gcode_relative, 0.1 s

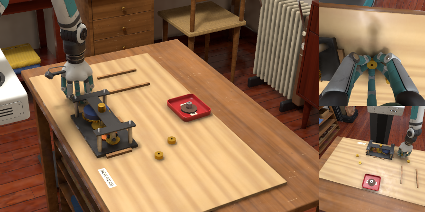R 420 292 785, 0 -1 -100, 77 63 -1, 19, tips 0 -18 146, 18 -5 146, 11 14 146, -10 13 146, -17 -4 146. Base. Camera -70 -1248 1748, 39 75 -53, 89 -46 1

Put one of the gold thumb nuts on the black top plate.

G91 G1 X0.1 Y0.1 Z5.0 A0.0 B0.0 C0.0 S3.7
